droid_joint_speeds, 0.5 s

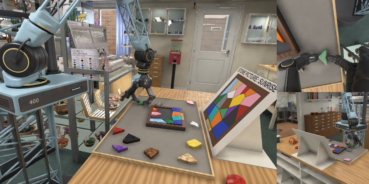R joints -34 33 22 122 -22 30 -106, 383 431 22, -2 0 -100, -100 3 2, 21, tips 0 -25 158, 30 115 165, 0 19 160, -30 114 166. Torso joints 527. Camera 797 -408 383, -44 85 -30, 88 47 4

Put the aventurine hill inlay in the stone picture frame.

[0.02, -0.11, -0.03, -0.03, 0.17, 0.10, 0.24, 0.96, 0.000, 0.000, 0.000, 0.000, 0.000, 0.000, 0.000, 0.000, 0.000, 0.000, -0.002, 0.001, 0.000]
